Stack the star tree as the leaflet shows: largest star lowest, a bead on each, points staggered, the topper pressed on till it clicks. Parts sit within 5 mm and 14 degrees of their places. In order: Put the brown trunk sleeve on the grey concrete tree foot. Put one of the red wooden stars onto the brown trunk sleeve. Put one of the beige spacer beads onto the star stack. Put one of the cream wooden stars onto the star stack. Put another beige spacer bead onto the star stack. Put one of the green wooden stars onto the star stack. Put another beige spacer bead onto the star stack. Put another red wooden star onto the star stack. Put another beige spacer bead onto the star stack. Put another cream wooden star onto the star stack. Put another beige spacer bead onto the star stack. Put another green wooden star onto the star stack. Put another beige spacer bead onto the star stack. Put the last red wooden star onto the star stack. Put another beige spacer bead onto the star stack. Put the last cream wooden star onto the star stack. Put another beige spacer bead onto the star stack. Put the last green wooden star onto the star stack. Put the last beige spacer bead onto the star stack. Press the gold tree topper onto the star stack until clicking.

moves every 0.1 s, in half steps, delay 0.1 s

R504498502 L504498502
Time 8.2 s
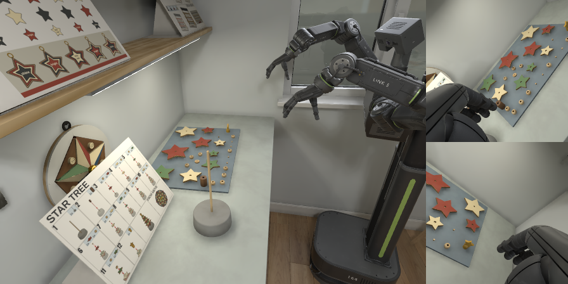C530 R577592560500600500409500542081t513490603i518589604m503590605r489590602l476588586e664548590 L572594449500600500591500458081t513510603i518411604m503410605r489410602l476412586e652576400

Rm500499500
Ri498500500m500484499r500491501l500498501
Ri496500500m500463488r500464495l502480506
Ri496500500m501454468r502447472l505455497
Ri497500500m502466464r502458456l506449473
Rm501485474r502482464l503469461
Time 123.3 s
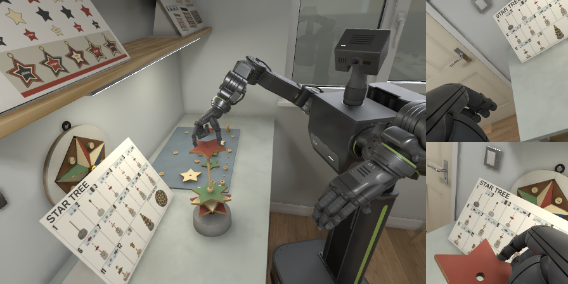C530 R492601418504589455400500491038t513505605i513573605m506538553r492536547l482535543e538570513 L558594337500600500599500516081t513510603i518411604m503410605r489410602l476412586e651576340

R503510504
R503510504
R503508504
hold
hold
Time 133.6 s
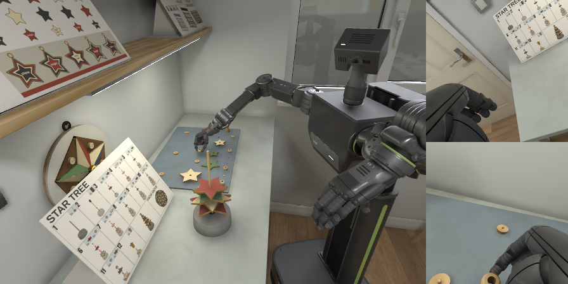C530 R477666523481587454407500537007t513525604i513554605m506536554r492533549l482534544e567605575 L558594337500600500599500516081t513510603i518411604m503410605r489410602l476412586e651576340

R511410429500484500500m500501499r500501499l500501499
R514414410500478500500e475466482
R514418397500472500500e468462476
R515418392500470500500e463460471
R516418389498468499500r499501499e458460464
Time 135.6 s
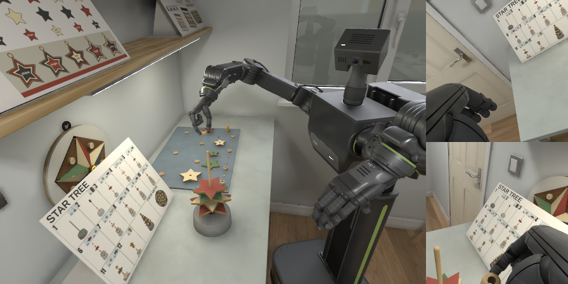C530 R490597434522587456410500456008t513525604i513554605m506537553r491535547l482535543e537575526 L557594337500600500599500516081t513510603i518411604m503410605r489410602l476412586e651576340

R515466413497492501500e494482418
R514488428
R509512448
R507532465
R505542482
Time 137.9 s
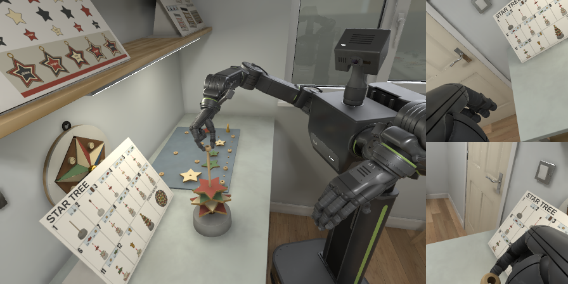C530 R493602415524586456413500451008t514525604i513553605m506537553r491536547l482535543e535576514 L558594337500600500599500516081t513510603i518411604m503410605r489410602l476412586e651576340

R504518502
R504526502
R503540504
R503556504
R503574504e491524504
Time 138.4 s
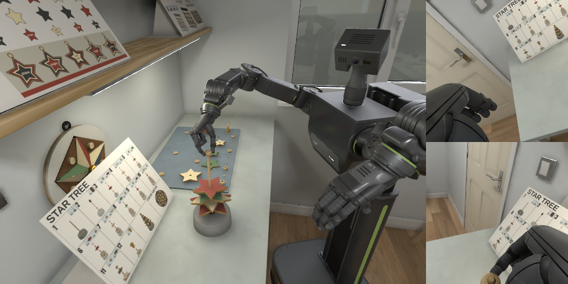C530 R493607415524586456413500451008t514525604i513553605m506537553r491536547l482535543e534578514 L558594337500600500599500516081t513510603i518411604m503410605r489410602l476412586e651576340

R501584503e491526504
R501592503
R501592503
R503582504
R503570504
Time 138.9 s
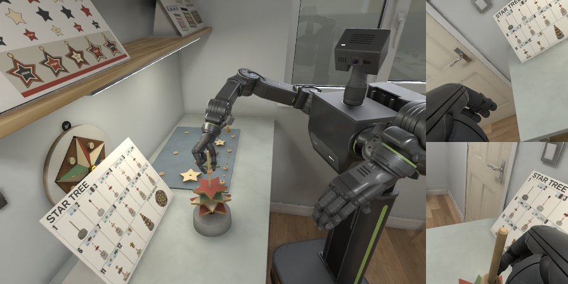C530 R492626415524587456413500451008t514525604i513553605m506537553r491536547l482535543e532585516 L558594337500600500599500516081t513510603i518411604m503410605r489410602l476412586e651576340

R504552502
R504536502
R503522504
hold
R501502503t500510497i502490497
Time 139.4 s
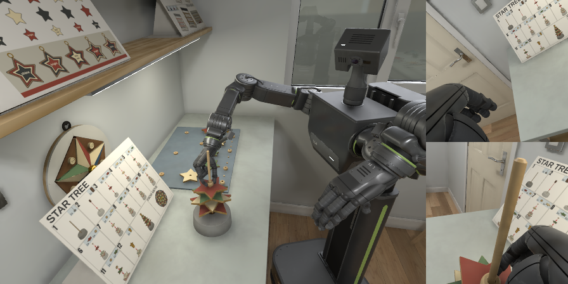C530 R493636415524587456413500451008t514525604i513553605m506537553r491536547l482535543e531589516 L558594337500600500599500516081t513510603i518411604m503410605r489410602l476412586e651576340

hold
hold
Rt500508498i501492498
Rt500503499i500497499
Rt501499500i500501500
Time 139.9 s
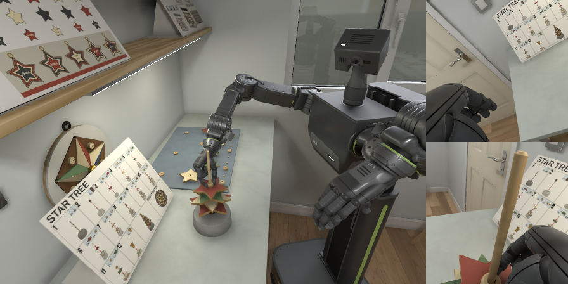C530 R492636415524587456413500451008t513525604i513553605m506537553r491536547l482535543e531589515 L558594337500600500599500516081t513510603i518411604m503410605r489410602l476412586e651576340

R503496504t501499500i500501500
R503482504t500498500i500502500
R501468507t500498500i500502500
R498466517t500494500i500505500m500500501r500499501l500500501
R494472533t500489500i500511500m500499505r500499504l501498502
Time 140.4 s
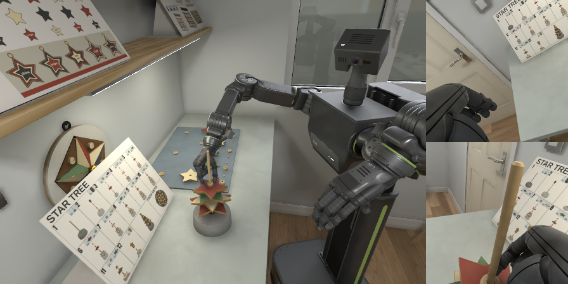C530 R492634415524586456413500451012t514522604i513556605m506537553r491536547l482535543e531588516 L557594337500600500599500516081t513510603i518411604m503410605r489410602l476412586e651576340

R490484553t499484500i499516500m500498506r500499503l500499504
R484494573500504500500t499485500i500515500m499499506l500499503
R481510583502516501500i500510500m499500505r500498503e515492558
R482520585503528499500t500495500l500500501e518484555
R483528579504538500500m500501502r500499503l500500501e519476544
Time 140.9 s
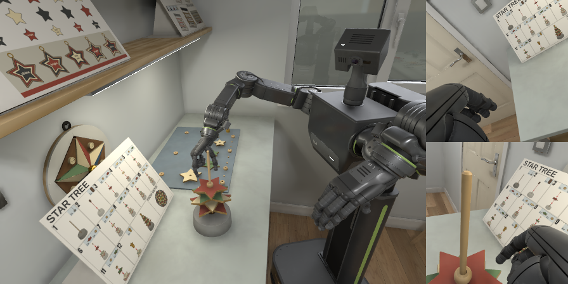C530 R489631426523587456411500454039t513504604i513575605m505536560r492534551l482533547e533587525 L557594337500600500599500516081t513510603i518411604m503410605r489410602l476412586e651576340

R485532574504544500500l500500501
R486536569504546500500l500500501
R487538568504548500500r500501501l501500501
R487540568505548498500l501500501
R487540566505548498500r500501501l500500501
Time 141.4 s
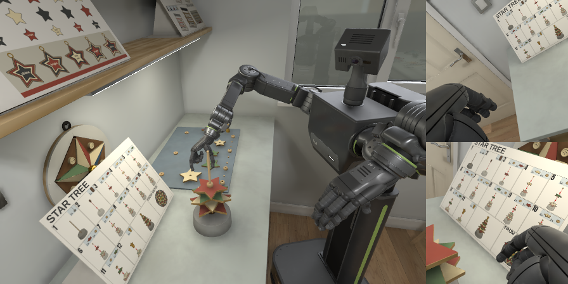C530 R485638442509588453401501483042t513502604i513577605m505537562r492533554l482533548e536584534 L558594337500600500599500516081t513510603i518411604m503410605r489410602l476412586e651576340

R488540564504548500500l500500501
R488540564506548501500
R487542563506548501500
R487542563504546500500
R487542563504548500500e496512498
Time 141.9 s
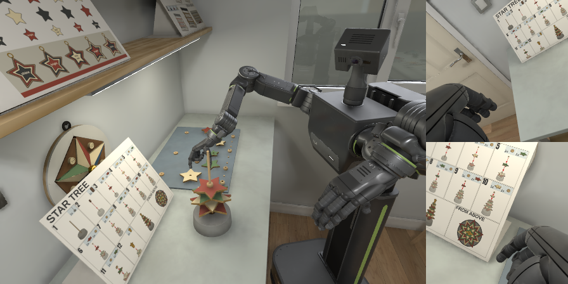C530 R481647455493590456402501519042t513502604i513577605m505537562r492534555l482533549e537586537 L558594337500600500599500516081t513510603i518411604m503410605r489410602l476412586e651576340

R488542564505546498500
R487544568505544498500
R484546568504538500500
R486544565504526500500
R488538557
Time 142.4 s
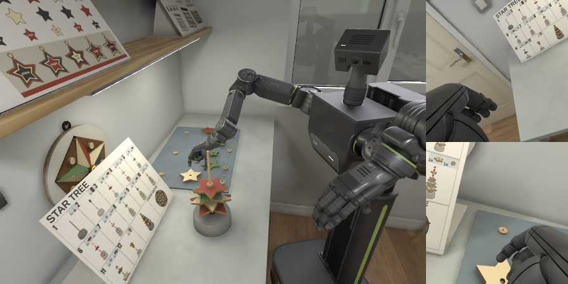C530 R478657469480591463413501549042t513502604i513577605m505537562r492534555l482533549e536590538 L558594337500600500599500516081t513510603i518411604m503410605r489410602l476412586e651576340

R493524539502506501500
hold
R501502507500502500500
hold
hold
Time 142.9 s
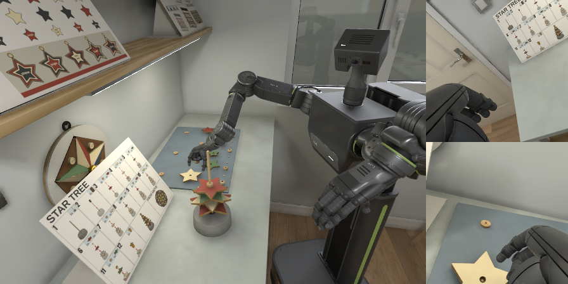C530 R476662477477591466416500555042t513502604i513577605m505537562r492534555l482533549e537593541 L558594337500600500599500516081t513510603i518411604m503410605r489410602l476412586e651576340

hold
hold
R494508508
R484518512
R477530517
R474536520
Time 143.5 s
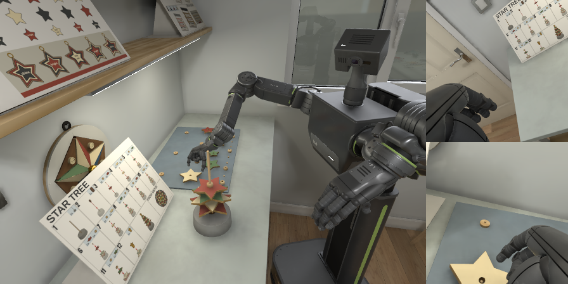C530 R474663477477591466417500555042t513502604i513577605m505537562r492534555l482533549e537594541 L558594337500600500599500516081t513510603i518411604m503410605r489410602l476412586e651576340

R477542517
R484542514
R493538510
R497532505
R501520503
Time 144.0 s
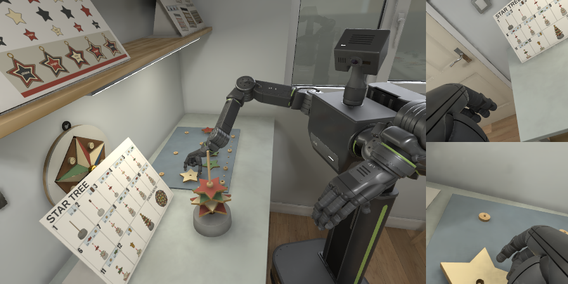C530 R470672480478591466417500555042t513502604i513577605m505537562r492534555l482533549e535600540 L557594337500600500599500516081t513510603i518411604m503410605r489410602l476412586e651576340

R502510501
hold
hold
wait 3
Rt500505500i500494500
R504498502
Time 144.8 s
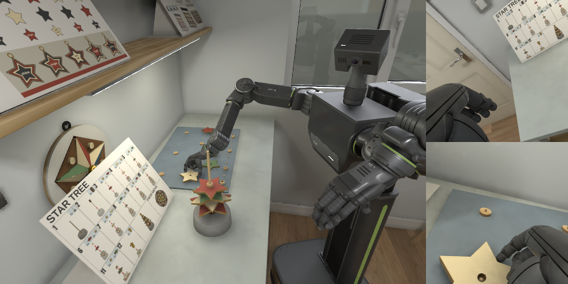C530 R470674480477591466417500555042t513502604i513577605m505537562r492534555l482533549e535601540 L558594337500600500599500516081t513510603i518411604m503410605r489410602l476412586e651576340

Rt500505500i500494500
Rt500504500i500498500
Rt500505500i500494500
Rt501510500i501488500m500500497r500500498l501500499
Rt501515499i501483498l501500498
Ri501485499m500500497r500500497
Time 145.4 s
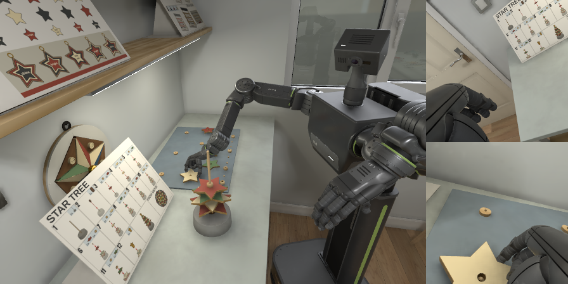C530 R470674480477591466417500555035t513507604i513570605m505537562r492534555l482533549e535600540 L558594337500600500599500516081t513510603i518411604m503410605r489410602l476412586e651576340

Rt500517498i501484498m500500497l500500498
Rr500500498l500500498
R502492501m500500497r500500498
R502478501t501516499r500500498l500500498e501482498
R502458501
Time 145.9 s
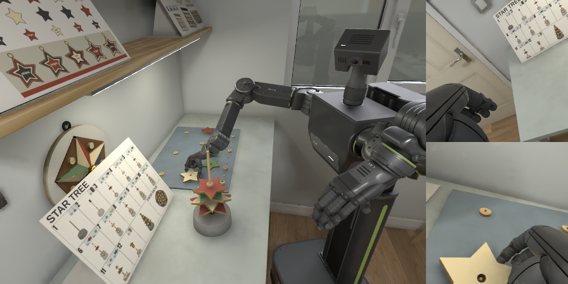C530 R470674480477591466417500555034t512507604i512570605m505537556r492534551l482533546e535600540 L557594337500600500599500516081t513510603i518411604m503410605r489410602l476412586e651576340

R503436499500498500500m500500498r500500498l500501498
R505416491500492500500
R509398480500482500500
R513392468498472499500m500501498r500501498l500501499
R515392458498462499500
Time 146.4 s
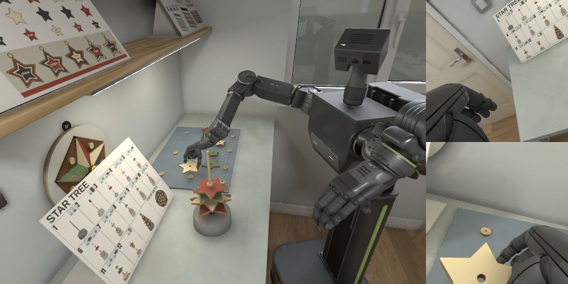C530 R471658478479591465413500550034t513507604i512569605m505537554r492534549l482534544e537592542 L558594337500600500599500516081t513510603i518411604m503410605r489410602l476412586e651576340

R517398452498456499500
R517400448497454501500e517454502
R517404448496454500500
R518404446496452500500r500501499
R518404446497452501500
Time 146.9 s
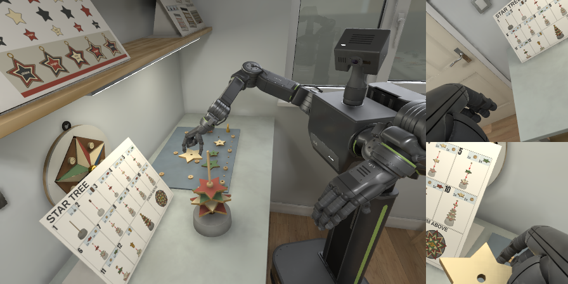C530 R475635466494591458401501517034t513507605i512569605m505538553r492535547l482535543e541581543 L558594337500600500599500516081t513510603i518411604m503410605r489410602l476412586e651576340

R518404446497452501500
R518402446497452501500
R518402446496452498500
R518404446496452498500
R519406444497452501500
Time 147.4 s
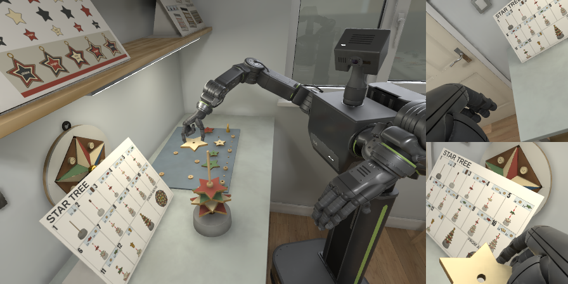C530 R478616455507590458401501485034t513507605i512569605m505538553r492536547l482535543e542578541 L558594337500600500599500516081t513510603i518411604m503410605r489410602l476412586e651576340

R520408441497452501500
R523412435497452501500
R525418427496452500500
R527430419496452500500
R531446412496458500500
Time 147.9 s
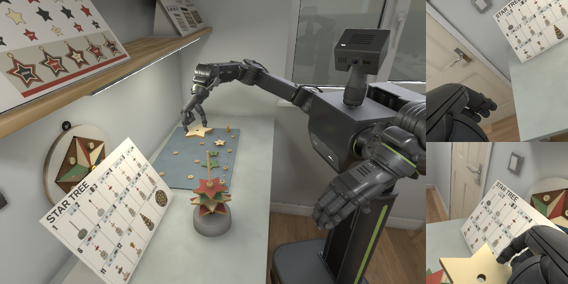C530 R483598441522590461412501452034t513507605i512569605m505538553r492536547l482535543e538576530 L558594337500600500599500516081t513510603i518411604m503410605r489410602l476412586e651576340

R531464408497466501500e486494411
R532482411497476501500e491494420
R530496419499486502500e496494432
R525512436497492501500
R518528458
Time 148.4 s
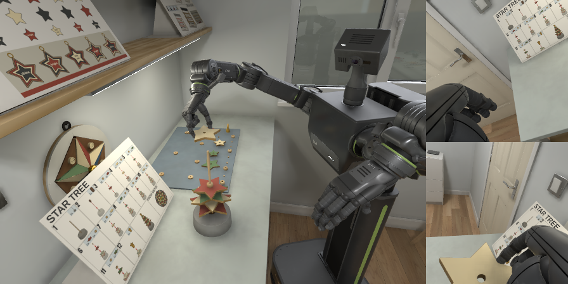C530 R489592422530589466424500435034t513507605i512569605m505538553r492536547l482535543e535575513 L558594337500600500599500516081t513510603i518411604m503410605r489410602l476412586e651576340

R510538476
R506542489500500500500
R504536497
hold
hold
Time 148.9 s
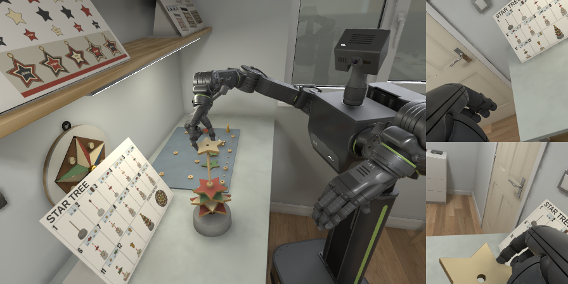C530 R491600417530589466425500434034t513507605i512569605m505538553r492536547l482535543e534578510 L557594337500600500599500516081t513510603i518411604m503410605r489410602l476412586e651576340

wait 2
R503500504
R502504501
R502508501
R502510501
R502510501
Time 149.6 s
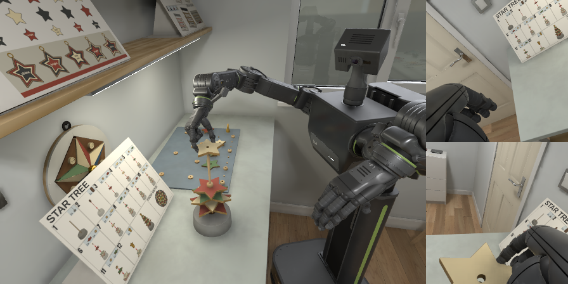C530 R491602417530589466425500434034t513507605i512569605m505538553r492536547l482535543e533579510 L558594337500600500599500516081t513510603i518411604m503410605r489410602l476412586e651576340

R501510503
R503510504
R503508504
hold
hold
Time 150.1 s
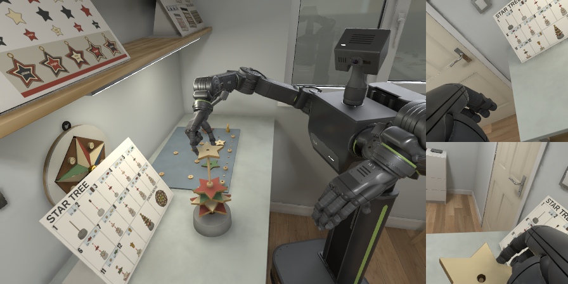C530 R491604417530589466425500434034t513507605i512569605m505538553r492536547l482535543e533580511 L558594337500600500599500516081t513510603i518411604m503410605r489410602l476412586e651576340

hold
R501506503
R501518503
R501540503
R501562503
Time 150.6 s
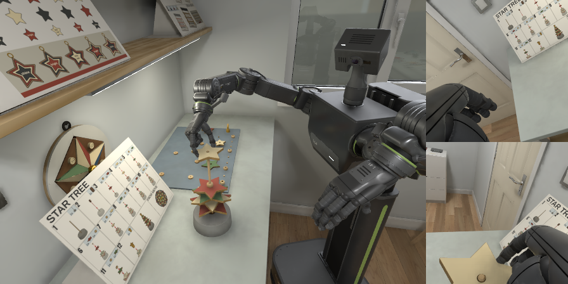C530 R490607417530589466425500434034t513507605i512569605m505538553r492536547l482535543e532581511 L558594337500600500599500516081t513510603i518411604m503410605r489410602l476412586e651576340

R503586504
R504600502e490538510
R504600502
R503590504
R503570504
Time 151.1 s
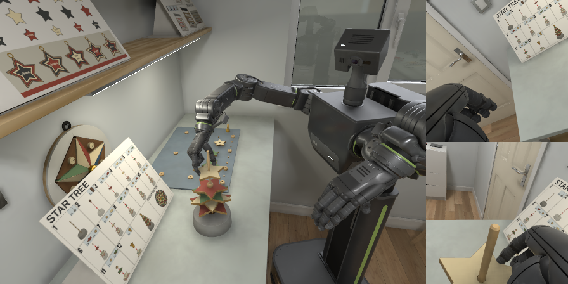C530 R490625417530589466425500434034t513507605i512569605m505538553r492536547l482535543e531588513 L557594337500600500599500516081t513510603i518411604m503410605r489410602l476412586e651576340

R503552504
R501528503
hold
R504502502
hold
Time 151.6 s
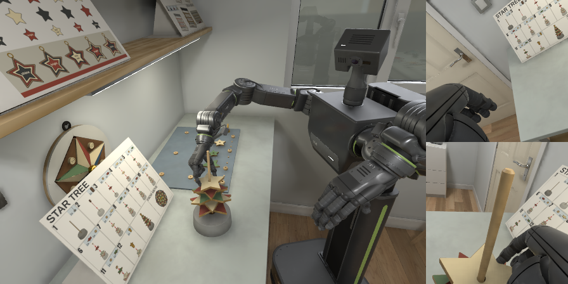C530 R490633417530589466425500434034t513507605i512569605m505538553r492536547l482535543e530592514 L558594337500600500599500516081t513510603i518411604m503410605r489410602l476412586e651576340

hold
hold
R501498503t500508500i501492500
Rt501500500i500499500
Rt500499500i500501500
Rt500499500i500502500
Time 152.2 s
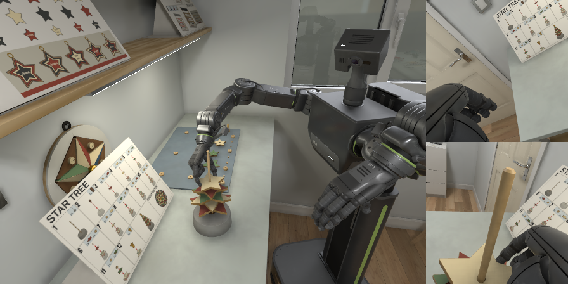C530 R490633417530589466425500434037t513505605i512571605m505538553r492536547l482535543e530592514 L558594337500600500599500516081t513510603i518411604m503410605r489410602l476412586e651576340

R504492502t500498500i500502500
R504484502t500498500i500502500
R504474502t500496500i500505500m500499504r500500502l500499502
R501470503t500498500i500504500m500500505r500499503l501498503
R501476503m500500505r500498506l500498505
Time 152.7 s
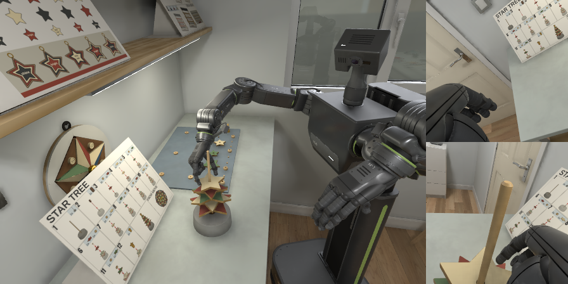C530 R491631417530589466425500434042t513502605i512575605m505537555r492535548l482534544e530591514 L558594337500600500599500516081t513510603i518411604m503410605r489410602l476412586e651576340

Rm500500505r500499505l500499503
Rm500499504r500500503
Rm500499503r500500502l501500501
Rm500500502r500500502l501500502
hold
R502498513t500505500i500495500
R499498531t500510500i500489500l500500501
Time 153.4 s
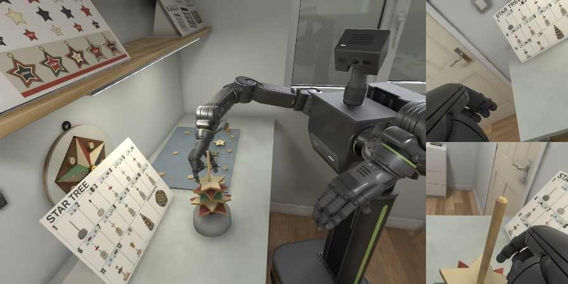C530 R490629417530589466425500434042t513502605i512576605m505537562r492534555l482533549e530590514 L558594337500600500599500516081t513510603i518411604m503410605r489410602l476412586e651576340

R497500557500502500500t500511500i500489500
R496504580t500510500i500494500
R504514599498508499500t500503500i500495500e518500589
R516526615498516499500t500501500i501494500
R529540624498524499500i500498500
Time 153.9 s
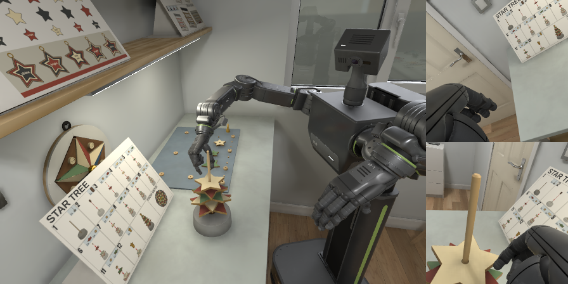C530 R490630428529589465424500435024t513514605i512565605m505537562r492534555l482533550e532591525 L557594337500600500599500516081t513510603i518411604m503410605r489410602l476412586e651576340

R542552625498530499500t500501500i500497500
R550560622497532496500t500503500i500501500
R554564620497532496500
R557564619497532496500
R558566617497532496500e574530599
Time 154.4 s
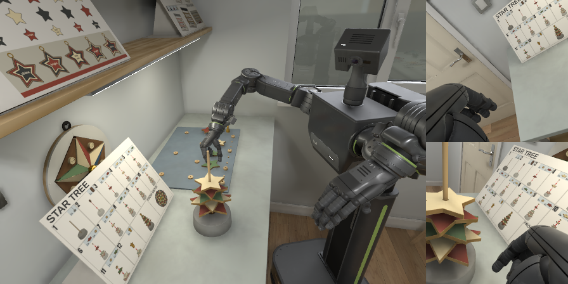C530 R497640454521588458412499453021t513516605i513562606m505537562r492534555l482533550e542591550 L558594337500600500599500516081t513510603i518411604m503410605r489410602l476412586e651576340

R558566617496532498500e582538594
R557566614496534498500
R554562611496530498500
R550558602499524497500
R543550589499516497500
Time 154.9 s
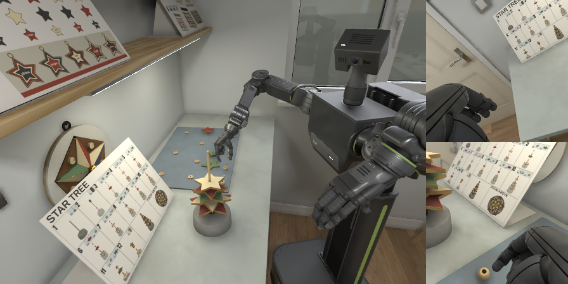C530 R508654478511587451403499475020t513517605i513562606m505537562r492534555l482533550e560600570 L558594337500600500599500516081t513510603i518411604m503410605r489410602l476412586e651576340

R536542573
R525528552
R514516528
hold
hold
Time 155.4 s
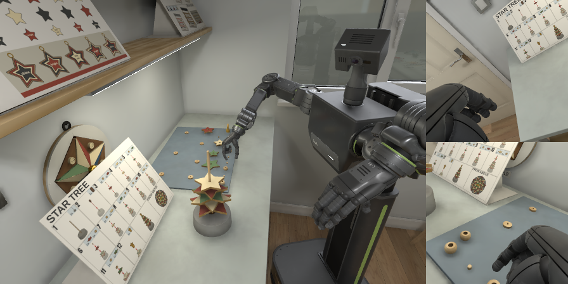C530 R515662492509586450402500482020t513517605i513562606m505537562r492534555l482533550e575606579 L558594337500600500599500516081t513510603i518411604m503410605r489410602l476412586e651576340

hold
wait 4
R501500498
hold
hold
hold
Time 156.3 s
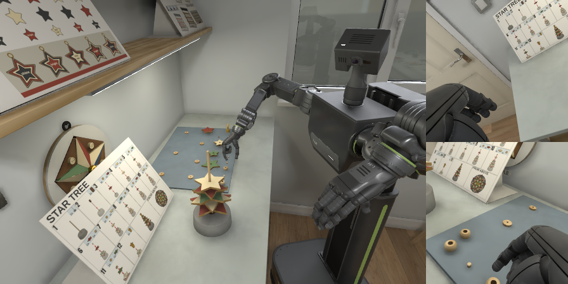C530 R515663492509586450402500482020t513517605i513562606m505537562r492534555l482533550e574606579 L558594337500600500599500516081t513510603i518411604m503410605r489410602l476412586e651576340

R489512499
R476526498502500501500
R466542495
R466550495
R475550496
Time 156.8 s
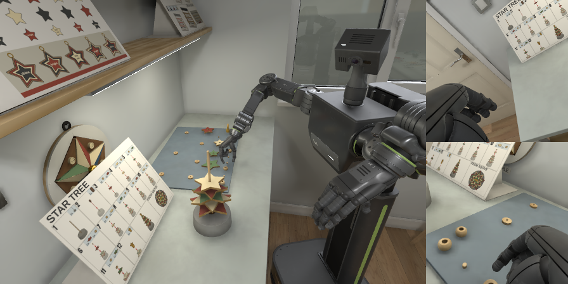C530 R510667492509587451402500482020t513517605i513562606m505537562r492534555l482533550e571606577 L557594337500600500599500516081t513510603i518411604m503410605r489410602l476412586e651576340

R489544499
R497530501
hold
hold
hold
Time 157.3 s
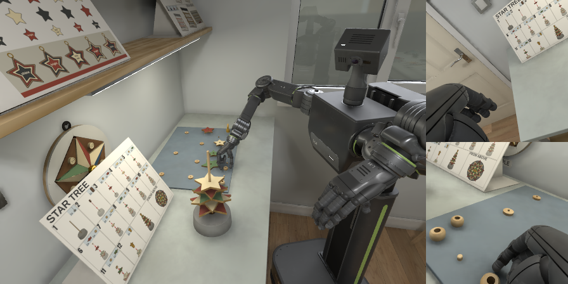C530 R508675491509587451402500482020t513517605i513562606m505537562r492534555l482533550e566608575 L558594337500600500599500516081t513510603i518411604m503410605r489410602l476412586e651576340

hold
Rt500505500i500495500
R502498501
Rt500505500i500494500
Rt500505500i500494500
Rt500505500i500494500
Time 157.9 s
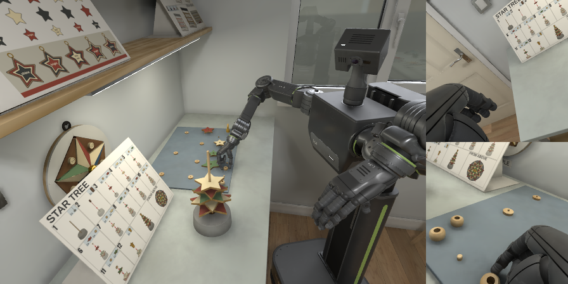C530 R508675491509587451402500482012t513522605i513557606m505537562r492534555l482533550e566608575 L558594337500600500599500516081t513510603i518411604m503410605r489410602l476412586e651576340

Rt500504500i500494500
Rt500502499i500496499
Rt500507498i501492498m500500499r500500499l500500499
Rt501512496i502489496m500500497r500500497l500500498
Rt501513496i502488496
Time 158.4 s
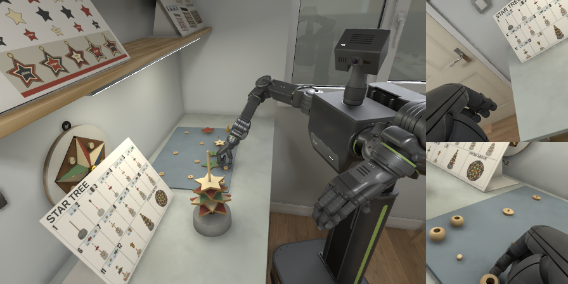C530 R508675491509587451402500482009t513524605i513553606m505537562r492534555l482533550e566608575 L558594337500600500599500516081t513510603i518411604m503410605r489410602l476412586e651576340

Rt501514496i502487496m500500497l501500498
Rm500500497r500500498l501501498
R502492501r500500498
R502478501m500500497r500500498l500500498
R501458498
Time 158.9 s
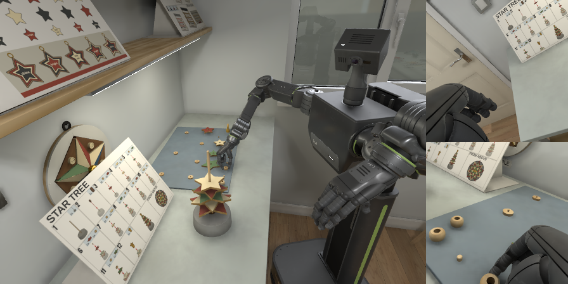C530 R508674491509587451402500482008t513525604i513553606m505537557r492534551l483534546e566608575 L557594337500600500599500516081t513510603i518411604m503410605r489410602l476412586e651576340

R500438496t501513497m500500498r500500498l500500498e507474504 Le500500500
R499420486m500500498r499500498
R496404469500496500500
R491396450500492500500
R488394430500488500500t501513496m500501499r500501499l500501499
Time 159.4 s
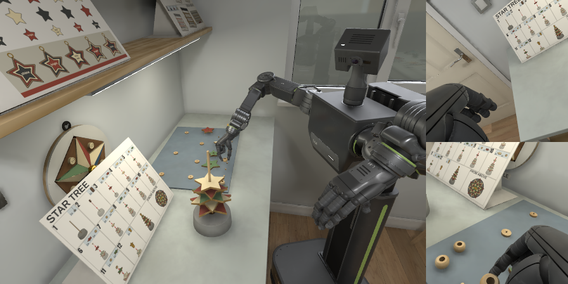C530 R507659488509587451402500481008t513525605i513553606m505537554r491534548l482534544e567603575 L558594337500600500599500516081t513510603i518411604m503410605r489410602l476412586e651576340

R484396416500486500500e443442454
R484398407500486500500e438436442
R482398406500486500500
R483398405498486499500
R483398405498486499500
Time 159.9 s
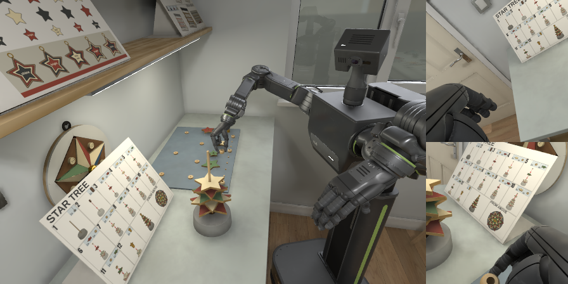C530 R503635468515587453404501471008t513525605i513553606m505538553r492535548l482534543e553589562 L557594337500600500599500516081t513510603i518411604m503410605r489410602l476412586e651576340

R485398406497486501500
R484398407499486502500r500501499l500501499
R484398407499484502500e460450417
R482398406499484502500e465452413
R483400405497486501500
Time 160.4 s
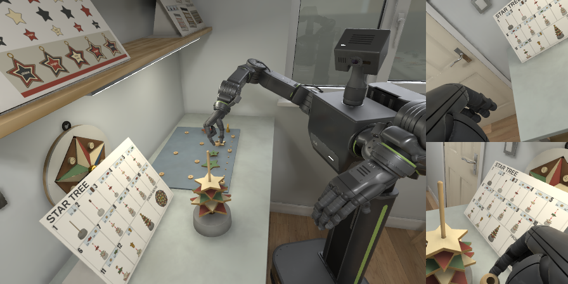C530 R499614448520587455408501460008t513525605i513553606m505538553r492536547l482535543e544578545 L558594337500600500599500516081t513510603i518411604m503410605r489410602l476412586e651576340

R483402405497486501500
R483404405497488501500
R484416407499488502500
R485430413
R487452423499496502500
